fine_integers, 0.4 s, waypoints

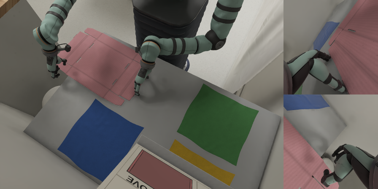R 557 -295 831, -26 0 -97, 97 1 -26, 29, tips 13 10 91, 13 68 91, 5 37 62. L 425 82 811, 1 12 -99, -100 0 -1, 81, tips 13 11 103, 18 -89 104, 4 -89 106. Base. Camera 718 282 1598, -30 -21 -93, -51 86 -3
55728,-29504,83070,-20701,-20882,2740,2949,1252,1048,9057,1310,6849,9144,524,3665,6218,42452,8221,81141,-21548,21512,1245,8060,1252,1063,10312,1774,-8936,10414,384,-8897,10554,0,0,0

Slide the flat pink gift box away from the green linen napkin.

55728,-29492,83051,-20698,-20879,2739,2945,1286,1069,9045,1281,6797,9142,526,3665,6275,41261,5656,81113,-22050,21007,1316,8060,1265,1032,10363,1774,-8854,10496,385,-8918,10551,8,4,0
